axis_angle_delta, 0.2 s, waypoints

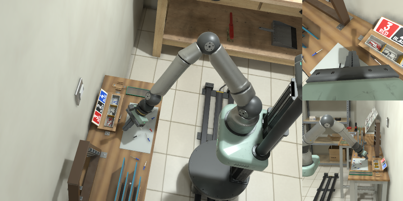R 611 152 47, 50 45 -74, 67 -74 0, 1. Camera 445 942 1659, 4 -52 -86, -98 -17 6

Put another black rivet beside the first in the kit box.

position: 2.9 -2.6 1.2; rotation: 0.04 -0.03 1.00 13.7; gripper: 0.0
